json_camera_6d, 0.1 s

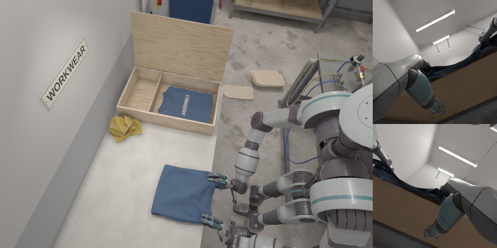R 132 345 1377, -100 -8 -5, 9 -54 -84, 100, tips 22 -3 153, 30 118 154, 6 118 155. L 90 524 1254, -93 -34 12, -9 54 84, 100, tips 21 2 153, 30 -118 155, 6 -118 155. Base. Camera 2146, 6 -54 -84
{"right": {"position": [0.132, 0.345, 1.377], "rotation": [-0.036, 0.837, -0.546, 0.088, -0.542, -0.836], "gripper": 0.100, "thumb": [0.022, -0.003, 0.153], "index": [0.030, 0.118, 0.154], "middle": [0.006, 0.118, 0.155]}, "left": {"position": [0.090, 0.524, 1.254], "rotation": [0.352, -0.771, 0.531, -0.092, 0.536, 0.839], "gripper": 0.100, "thumb": [0.021, 0.002, 0.153], "index": [0.030, -0.118, 0.155], "middle": [0.006, -0.118, 0.155]}, "base": [0.000, 0.000, 0.000]}

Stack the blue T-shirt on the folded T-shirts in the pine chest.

{"right": {"position": [0.133, 0.345, 1.375], "rotation": [-0.036, 0.837, -0.546, 0.089, -0.542, -0.836], "gripper": 0.099, "thumb": [0.022, -0.003, 0.153], "index": [0.030, 0.118, 0.154], "middle": [0.006, 0.117, 0.155]}, "left": {"position": [0.091, 0.523, 1.253], "rotation": [0.352, -0.771, 0.531, -0.092, 0.536, 0.839], "gripper": 0.099, "thumb": [0.021, 0.001, 0.153], "index": [0.030, -0.118, 0.155], "middle": [0.006, -0.118, 0.155]}, "base": [0.000, 0.000, 0.000]}
